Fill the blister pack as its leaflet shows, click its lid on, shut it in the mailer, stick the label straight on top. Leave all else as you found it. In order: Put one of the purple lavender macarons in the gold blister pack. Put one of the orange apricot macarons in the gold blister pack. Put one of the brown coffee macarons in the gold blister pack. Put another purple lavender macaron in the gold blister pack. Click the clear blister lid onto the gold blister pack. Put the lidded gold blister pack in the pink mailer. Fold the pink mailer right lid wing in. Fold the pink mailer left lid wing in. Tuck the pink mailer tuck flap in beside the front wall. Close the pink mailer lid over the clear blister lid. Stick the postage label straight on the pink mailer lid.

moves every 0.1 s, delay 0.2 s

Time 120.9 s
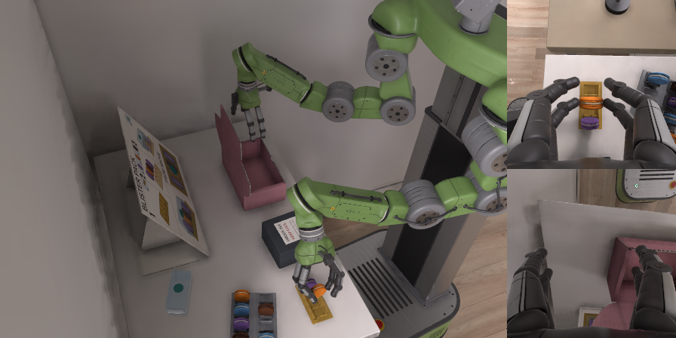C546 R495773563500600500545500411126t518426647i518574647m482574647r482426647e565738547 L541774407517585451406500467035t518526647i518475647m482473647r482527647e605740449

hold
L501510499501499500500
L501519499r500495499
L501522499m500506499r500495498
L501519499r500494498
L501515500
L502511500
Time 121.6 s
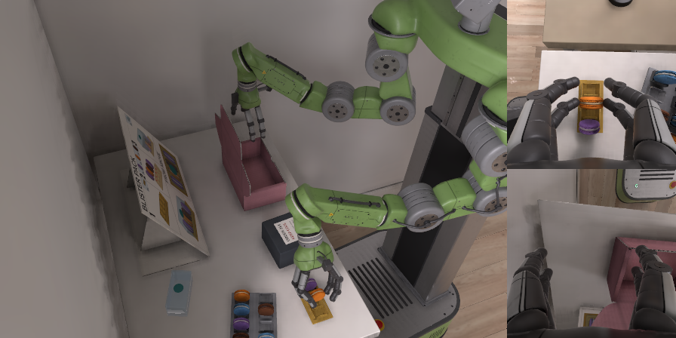C546 R495773563500600500545500411126t518426647i518574647m482574647r482426647e565738547 L541781407518586452406500466035t518526647i518475647m482473647r482526647e605743448

L501509500
L501507500t500503500i500497500m500504499r500497499
L501504500t500508500i500492500m500498499r500503499
Lm500497499r500504500
Lm500495499r500505500
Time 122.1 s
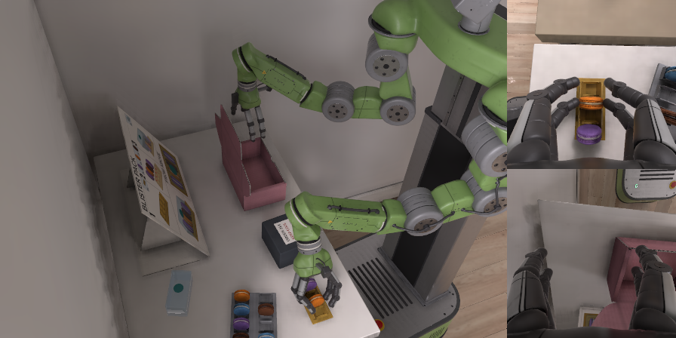C546 R495773563500600500545500411126t518426647i518574647m482574647r482426647e565738547 L541787407518586452406500466036t518526647i518474647m482473647r482526646e605747449

Lm500495500r500504500
Lr500504501
hold
hold
L501483500
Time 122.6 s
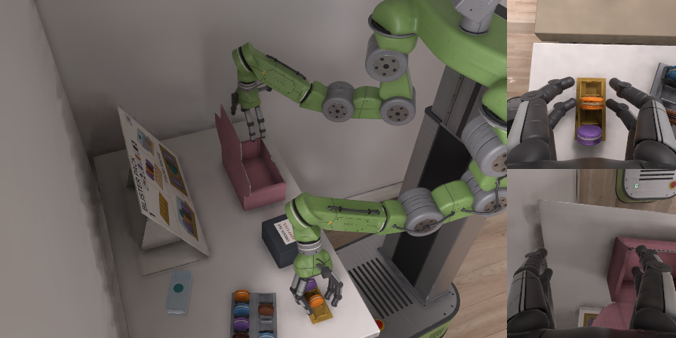C546 R495773563500600500545500411126t518426647i518574647m482574647r482426647e565738547 L542787407518586452406500466051t518533647i518467647m482468646r482533646e606747449

L500466500500501500500t500499500i500501500r500499500
L493456501497504502500t500495499i500507499m500505500r500493499
L484458501494508503500t500498500i500502500m500501501r500498500
L472464499491511504500
L463473495491512505500t500501500i500498500
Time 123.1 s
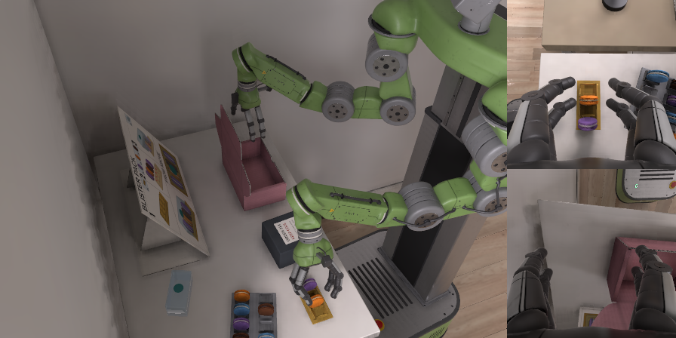C546 R495773563500600500545500411126t518426647i518574647m482574647r482426647e565738547 L539774407514585449405498469045t518531647i518470647m482469646r482531647e605742449

L458485491491512506500r500501500
L457494489492511508500
L460505489493510509500
L467514491494509510500
L478520495495508509500
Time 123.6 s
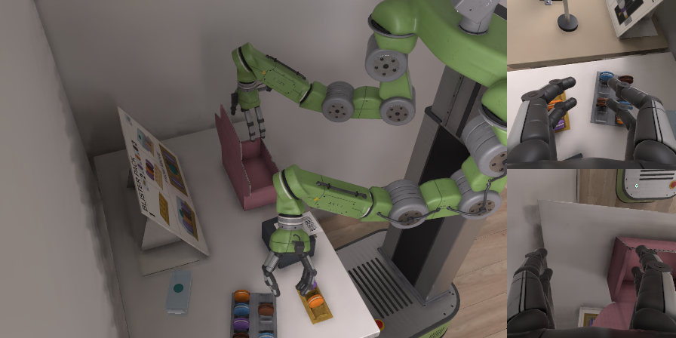C546 R495773563500600500545500411126t518426647i518574647m482574647r482426647e565738547 L519764403495576436402485490047t518531647i518469647m482468647r482531647e595741450

L487520498497506507500
L495514499498503505500
L499507499
L500502500
hold
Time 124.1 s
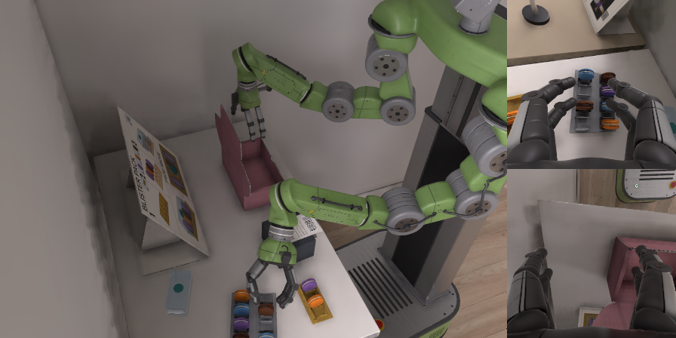C546 R495773563500600500545500411126t518426647i518574647m482574647r482426647e565738547 L509772401481571432403474500047t518531647i518468647m482468647r482532647e595748450

hold
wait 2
L502510499500501500500
L502520499
L502524499
L501520500
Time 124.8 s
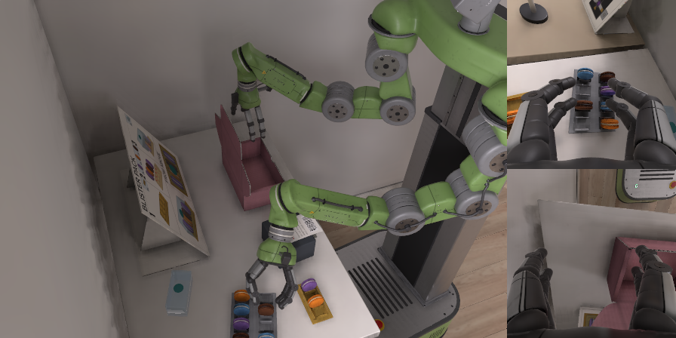C546 R495773563500600500545500411126t518426647i518574647m482574647r482426647e565738547 L509774402481571432403474501047t518531647i518468647m482468647r482532647e596749450

L501516500
L502513500
L501510500
L501509500
hold
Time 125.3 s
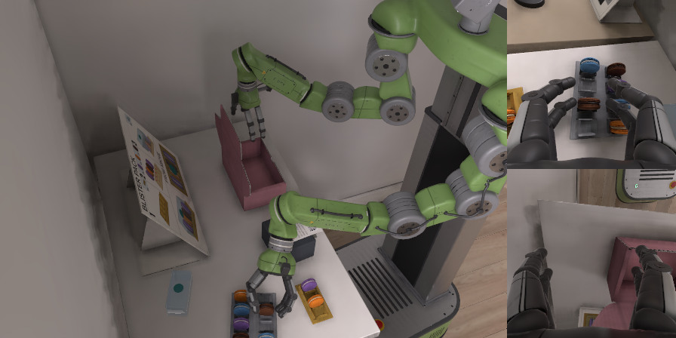C546 R495773563500600500545500411126t518426647i518574647m482574647r482426647e565738547 L509784401480571432403474501047t518531647i518468647m482468647r482532647e597753450

hold
hold
Lt500495500i500505500m500506500r500495500
hold
Li500505500r500495500
Lt500496499i500506499m500506498r500494499
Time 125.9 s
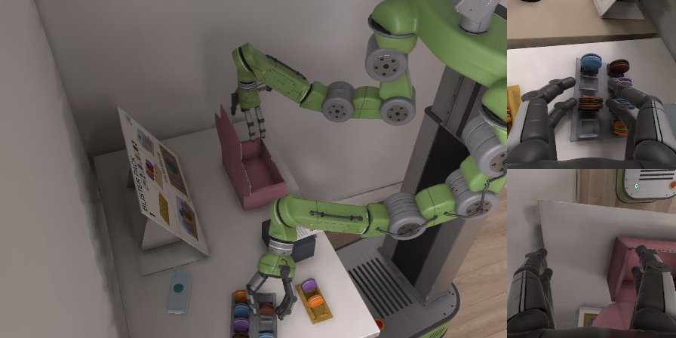C546 R495773563500600500545500411126t518426647i518574647m482574647r482426647e565738547 L509787401480571432403474501045t518531647i518469647m482469647r482531647e598753450

Lt500494498i500509498m500511497r500489497
Lt500500501i500500501m500501499r500498499
Lt500502501i500497501r500498500
hold
Li500498500m500501500
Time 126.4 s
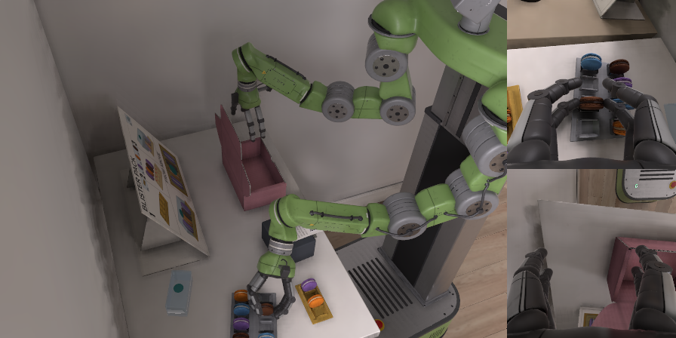C546 R495773563500600500545500411126t518426647i518574647m482574647r482426647e565738547 L509787401480571432403474501028t518523645i518478646m482474646r482527646e598753450

L502490499m500502500
L501472499
L503456500500499500500r500497499
L508449501500498498500m500503500
L514448504500496496500
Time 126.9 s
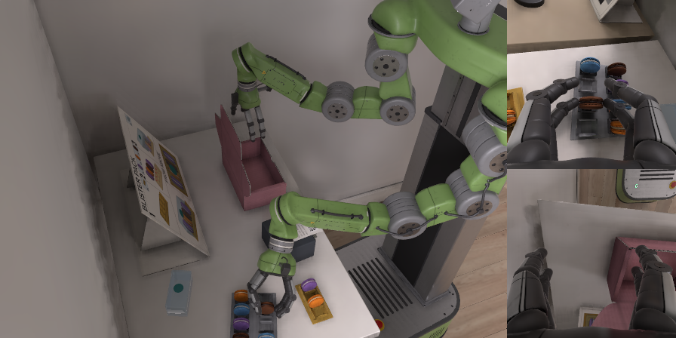C546 R495773563500600500545500411126t518426647i518574647m482574647r482426647e565738547 L509782401480571432403474501036t518526647i518474647m482473647r482527647e597752450

L520449506500493495500
L528458511501491493500
L537471516501488491500m500504499
L542490519501486490500
L542511519502486489500m500504499
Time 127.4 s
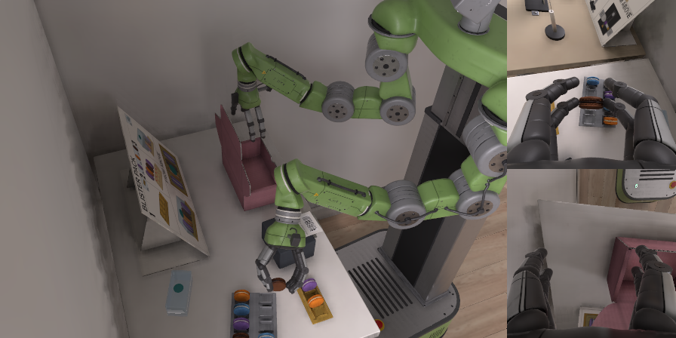C546 R495773563500600500545500411126t518426647i518574647m482574647r482426647e565738547 L517757404490572431402480493036t518526647i518474647m482473647r482527647e595741451

L536529515502487490500m500504499r500497500
L527539511502489492500r500496500
L518540506501491494500m500504499
L512533503501494496500m500504499r500496499
L507523501501497498500r500496499
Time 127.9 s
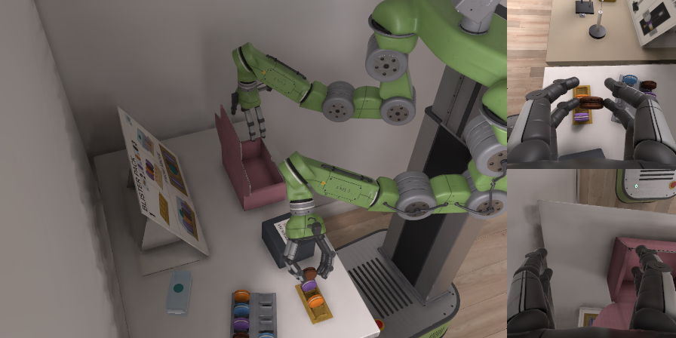C546 R495773563500600500545500411126t518426647i518574647m482574647r482426647e565738547 L536763413516573434404496472036t518526647i518474647m482473647r482527647e601737453

L504511500
L503504500m500505499r500495499
Le499495500
L501500500
Lr500495498
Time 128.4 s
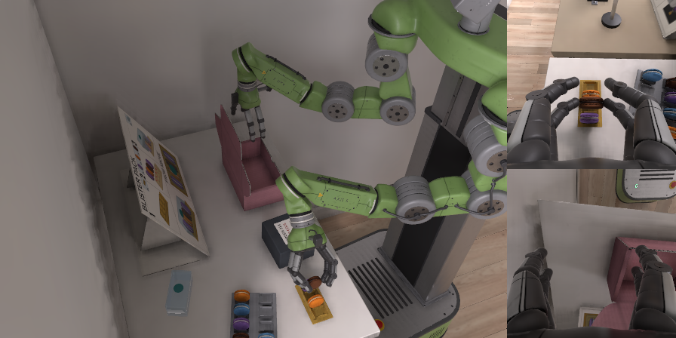C546 R495773563500600500545500411126t518426647i518574647m482574647r482426647e565738547 L539774414522573435406499467036t518526647i518474647m482473647r482527647e601741453

hold
hold
hold
L501509499500499499500r500495499
L500519499
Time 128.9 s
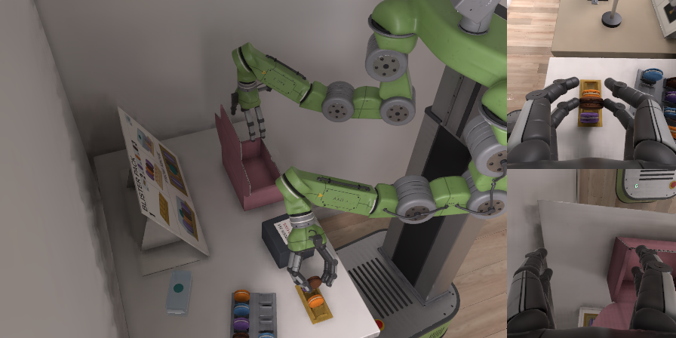C546 R495773563500600500545500411126t518426647i518574647m482574647r482426647e565738547 L539774414522573435406499467036t518526647i518474647m482473647r482527646e602741453

L500522499
L501519500
L502515500m500506499r500494499
L502511500
L501509500
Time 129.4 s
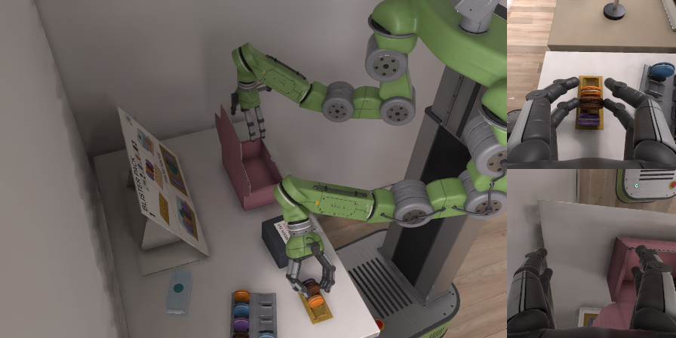C546 R495773563500600500545500411126t518426647i518574647m482574647r482426647e565738547 L539782413524573436406501466036t518526647i518474647m482473647r482527646e601745453

L501507500t500503500i500497500m500503499r500497499
L501504500t500507500i500492500m500497499r500503500
Lt500507500i500493500m500496499r500504500
Lm500495499r500505500
Lm500495500r500504500
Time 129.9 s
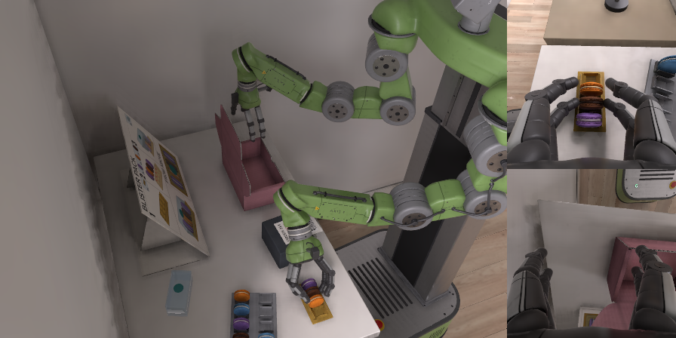C546 R495773563500600500545500411126t518426647i518574647m482574647r482426647e565738547 L539787414524573436406500466041t518529647i518472647m482473647r482527646e601748453

Lr500503500
Lm500498501r500502500
hold
hold
L501482499
L499465498501500501500t500498500i500502500m500502500r500499500
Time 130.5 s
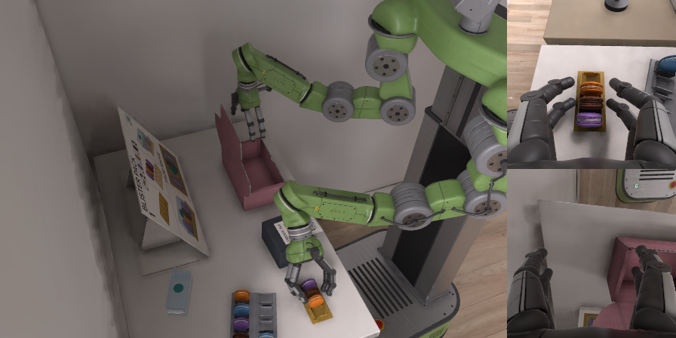C546 R495773563500600500545500411126t518426647i518574647m482574647r482426647e565738547 L539787414523573436406500466050t518533647i518467647m482467646r482533646e601748453

L488457494503503503500t500496499i500506499m500506499r500495499
L477461488506506505500t500498500i500502500m500502500r500499500
L466471483508508506500
L459481480508509506500
L455490479507510506500m500499500
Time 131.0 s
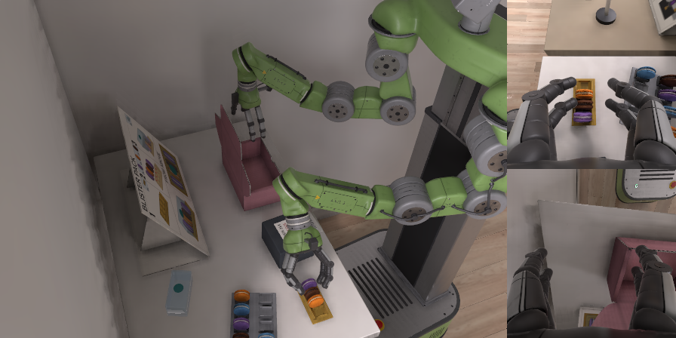C546 R495773563500600500545500411126t518426647i518574647m482574647r482426647e565738547 L534772411518576438405498470044t518531646i518470646m482470646r482530646e598740452

L454496479506510506500i500499500
L455499478505510505500
L455501478504510504500
L459504478502510503500
L464508480501510501500
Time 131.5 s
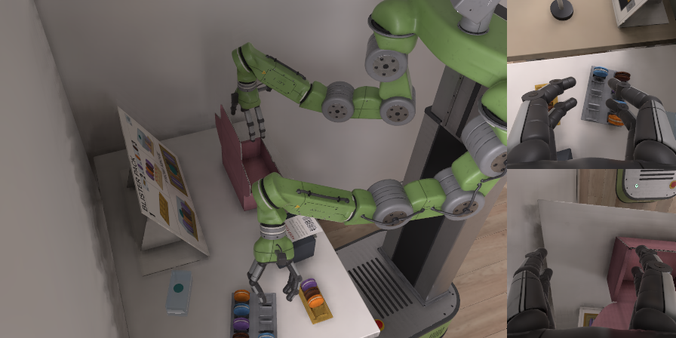C546 R495773563500600500545500411126t518426647i518574647m482574647r482426647e565738547 L510767401503584446401494485046t518531647i518469647m482469647r482532646e582736445

L473513484501509501500
L482515489500507501500
L492512494500504501500
L498505497
L501501499500501501500
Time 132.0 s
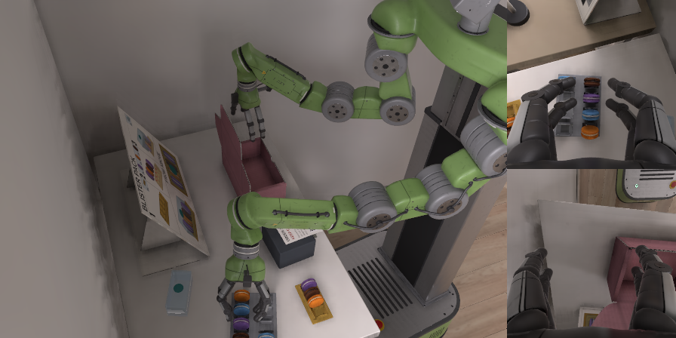C546 R495773563500600500545500411126t518426647i518574647m482574647r482426647e565738547 L493772392495586449400494499046t518531647i518469647m482469647r482532646e571731439

hold
hold
hold
hold
L502500500
hold
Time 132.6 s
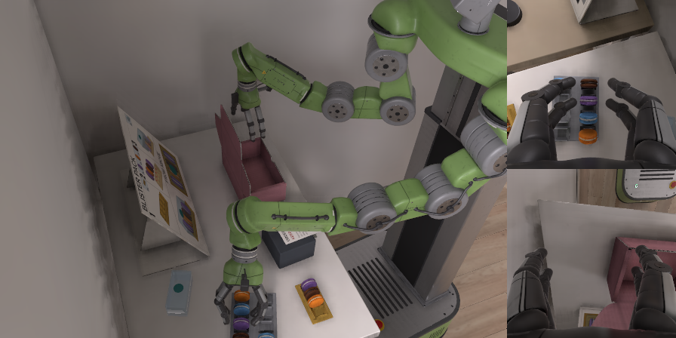C546 R495773563500600500545500411126t518426647i518574647m482574647r482426647e565738547 L492773391493586449400493501046t518531647i518469647m482469647r482532646e571732439

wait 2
L502510500
L502520500
L502524500
L501519500500500500500
L502516500
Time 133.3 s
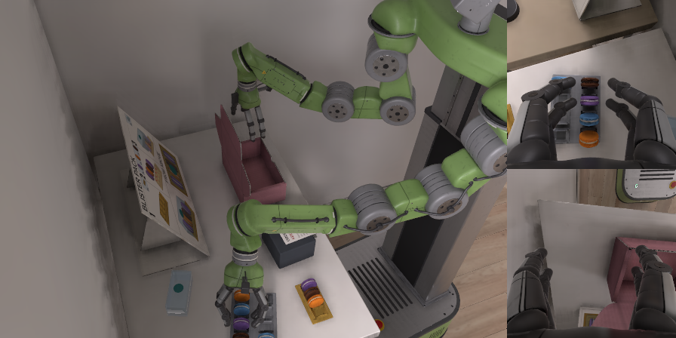C546 R495773563500600500545500411126t518426647i518574647m482574647r482426647e565738547 L493778391494586449400493501046t518531647i518469647m482469647r482532646e572734439

L502513499
L502510499
L501507500
L501504500
hold
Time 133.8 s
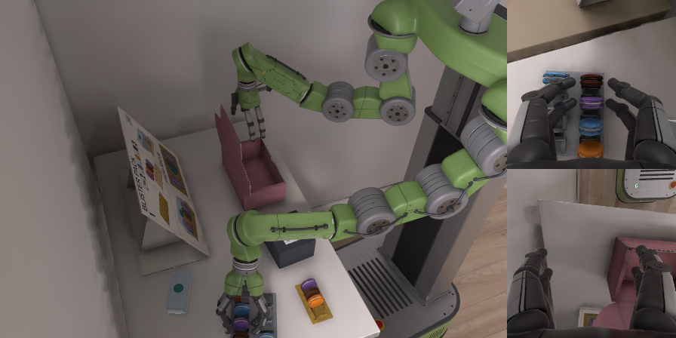C546 R495773563500600500545500411126t518426647i518574647m482574647r482426647e565738547 L493786391494586449400493501046t518531647i518469647m482469647r482532646e572737439

hold
Lt500497500i500503500m500503500r500498500
Lt500495500i500505500m500505500r500495500
Li500505500
Lt500499500i500501500m500501500r500499500
Lt500496499i500506499m500506499r500494499
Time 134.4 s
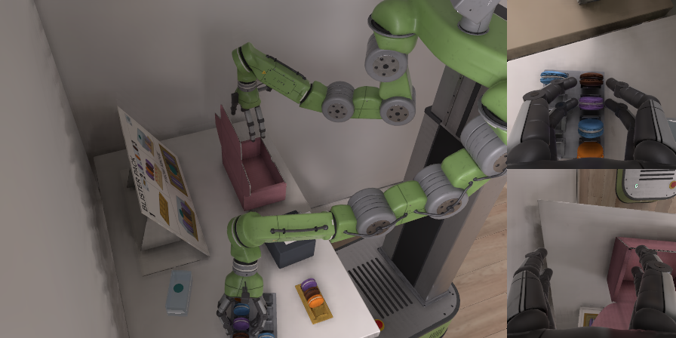C546 R495773563500600500545500411126t518426647i518574647m482574647r482426647e565738547 L493787391494586449400493501040t518528647i518472647m482472647r482529646e572737439

Lt500492498i500511497m500511497r500489497
Lt500491497i500513496m500514496r500487496
Lt500502501i500497501m500500501r500499501
Lt500506502m500500501
hold
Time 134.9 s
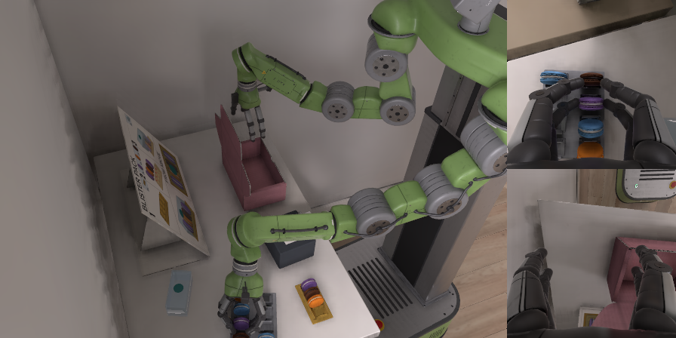C546 R495773563500600500545500411126t518426647i518574647m482574647r482426647e565738547 L493787391494586449400493501020t518519644i518483644m482474646r482526646e572737439

hold
L502481500
L503461500
L507447500500498500500m500502499r500498499
L514445502500496499500m500503499r500497499
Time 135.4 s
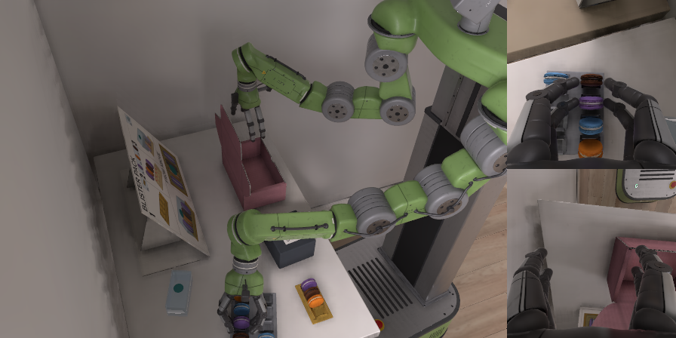C546 R495773563500600500545500411126t518426647i518574647m482574647r482426647e565738547 L493782391494586449400493501035t518526647i518474647m482473647r482527647e572736439

L524448504500494499500
L534455506500493498500
L544466508500492498500m500503499
L551477509500491497500r500497499
L555490510500490497500
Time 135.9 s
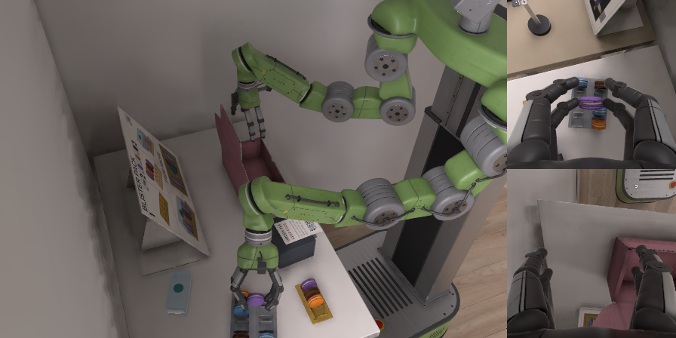C546 R495773563500600500545500411126t518426647i518574647m482574647r482426647e565738547 L504758393498586448400494493036t518526647i518474647m482473647r482527647e575729440

L556501511500490497500m500503499r500496499
L554513510501490497500m500504499
L550523509501490497500
L542533507501490497500
L532538506501491497500
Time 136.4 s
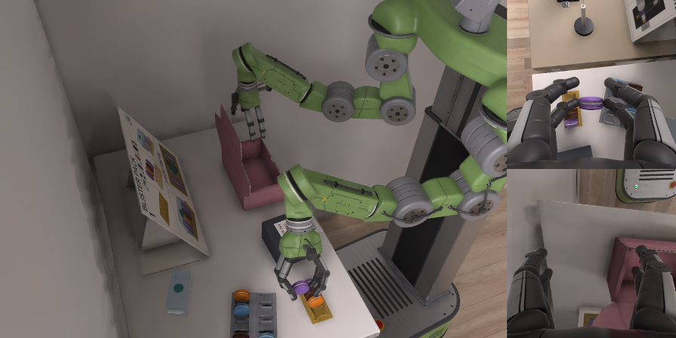C546 R495773563500600500545500411126t518426647i518574647m482574647r482426647e565738547 L531757399508586449403496478036t518526647i518474647m482473646r482527647e594732444

L521536504501493497500e514516503
L513530502500496498500m500505500e508513502
L507518500500498499500e503508501
L503508501r500495500e501503500
L502501500m500505499r500495499
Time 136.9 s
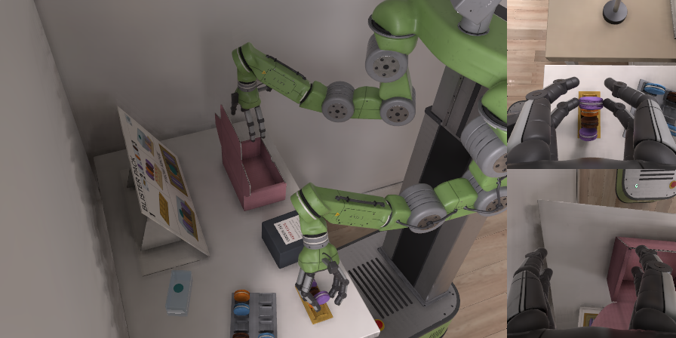C546 R495773563500600500545500411126t518426647i518574647m482574647r482426647e565738547 L543774401517586451406500467036t518526647i518474647m482473647r482527647e605741447

hold
hold
hold
L501509501m500505498
L501519501500499500500r500495499
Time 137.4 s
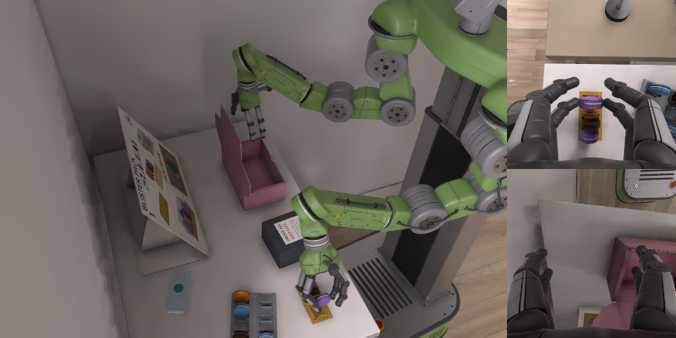C546 R495773563500600500545500411126t518426647i518574647m482574647r482426647e565738547 L544775401517586451406500467036t518526647i518474647m482473647r482527647e606742447

L501522501
L501519500
L502515500
L502512500
L501509500r500494499
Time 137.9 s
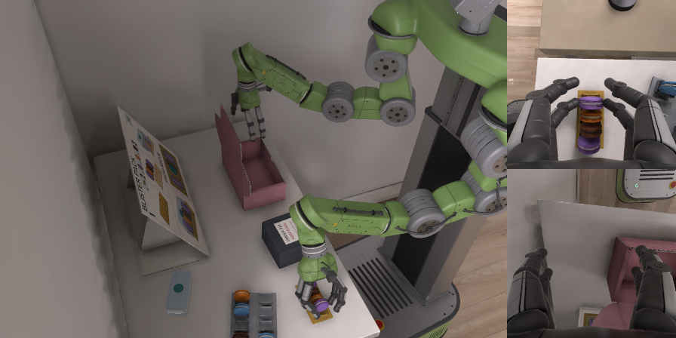C546 R495773563500600500545500411126t518426647i518574647m482574647r482426647e565738547 L544783402518586451406500466036t518526647i518474647m482474646r482527647e606747447

L501507500t500503500i500497500m500503499r500497499
Lt500507500i500492500m500497499r500503499
Lt500507500i500493500m500496499r500504499
Lm500495500r500505499
Lm500495501r500505500
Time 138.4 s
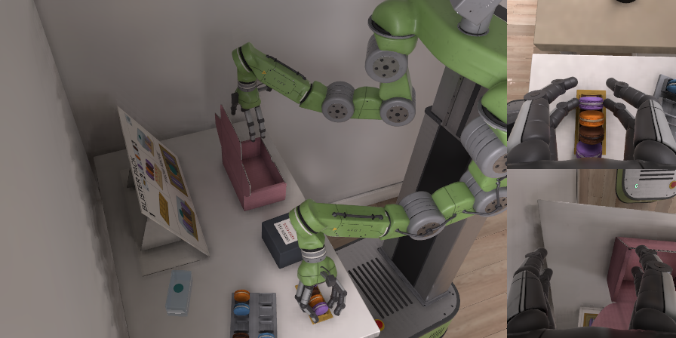C546 R495773563500600500545500411126t518426647i518574647m482574647r482426647e565738547 L544787402518586451406500466044t518530647i518470647m482472646r482528646e607749447

L501500500
Lr500502501
hold
hold
R494494493499496506500 L501483500
R488487485498493512500 L500466499501500500500t500503500i500497500m500497500r500502500
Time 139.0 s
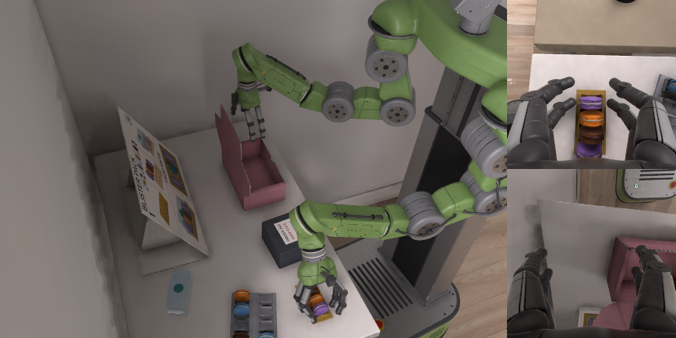C546 R495773563500600500545500411126t518426647i518574647m482574647r482426647e565738547 L544787402518586451406500466050t518533647i518467647m482467647r482533646e607749447

R488479480498491515500 L492457497506502501500t500508500i500492500m500492500r500508500
R491474478498490515500 L484458493511503501500
R493468474498490515500 L472465489515504502500
R495464471498490515500 L463476486516505503500e463467478
R497461469499490515500 L457490484515506503500e463475476
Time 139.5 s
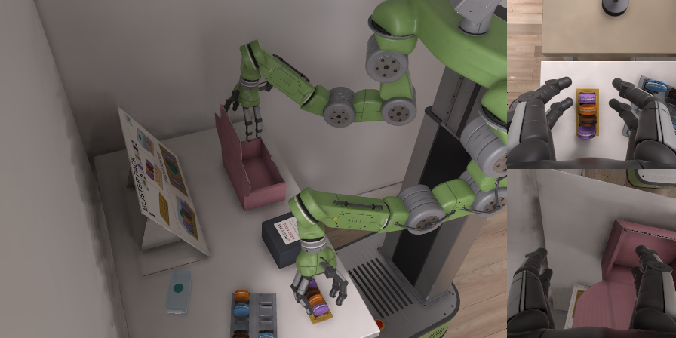C546 R490766556482598496555507417126t518426647i518574647m482574647r482426647e566743546 L540772401516589458405502468062t518540647i518461647m482461647r482539647e602739445

R498460468500490515500 L456500483513507504500
R499459467500491514500 L458511486511508505500
R500459467500491513500 L464517489509508506500
R501459467500491513500 L478515494506505505500
R501460466501491513500
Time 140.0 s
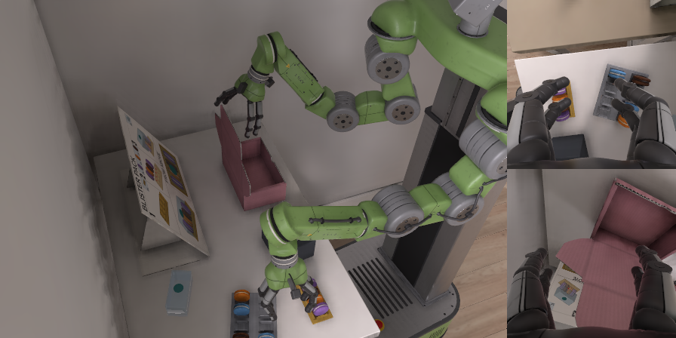C546 R487746540458590490564522427126t518426647i518574647m482574647r482426647e568743543 L519768394509598480402505479066t518541647i518459647m482459647r482541647e583728433

R500460466501491513500
R499461465502490513500
R498462465502490513500
R496463464503490514500
R494465466503490514500
